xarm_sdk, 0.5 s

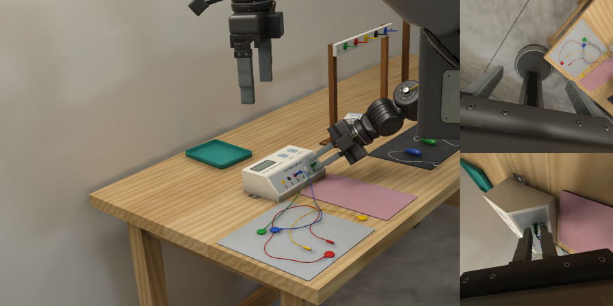R 386 -497 49, 82 15 -56, -58 29 -76, 15. L 382 62 427, 0 0 -100, 0 -100 0, 110. Camera 127 1011 713, 29 -88 -38, -96 -28 -8
right.set_servo_cartesian([386.1, -496.6, 48.9, -126.2, 18.7, -93.0])
right.set_gripper_position(119)
left.set_servo_cartesian([382.3, 61.7, 426.8, -180.0, 0.0, 0.1])
left.set_gripper_position(850)

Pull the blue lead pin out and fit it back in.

right.set_servo_cartesian([349.5, -499.2, 75.2, -126.2, 18.7, -92.9])
left.set_servo_cartesian([382.1, 61.8, 426.7, -180.0, 0.0, 0.1])
